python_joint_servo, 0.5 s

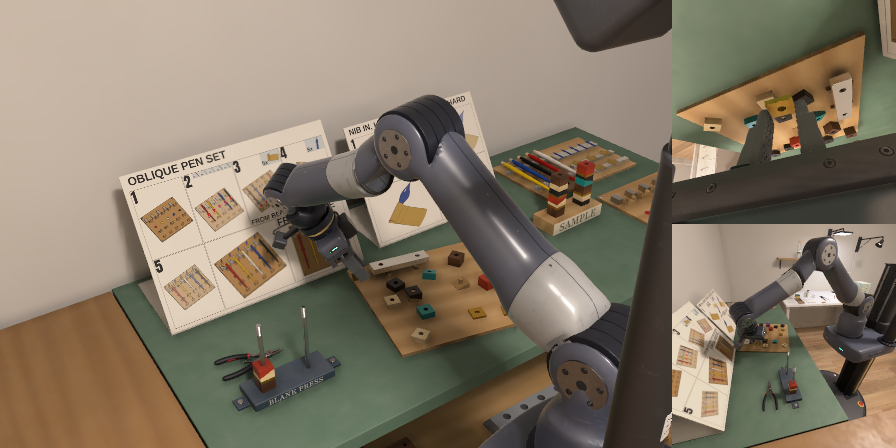R joints -5 61 57 -27 82 -49, 594 -54 81, -23 -47 -85, 89 -45 1, 25. Torso joints 531. Base. Camera -283 668 876, 68 -52 -52, -63 -78 -4
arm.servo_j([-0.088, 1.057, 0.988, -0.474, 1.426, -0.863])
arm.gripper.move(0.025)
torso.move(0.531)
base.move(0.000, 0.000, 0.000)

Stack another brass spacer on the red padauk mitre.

arm.servo_j([-0.195, 1.039, 0.848, -0.239, 1.766, -0.429])
arm.gripper.move(0.000)
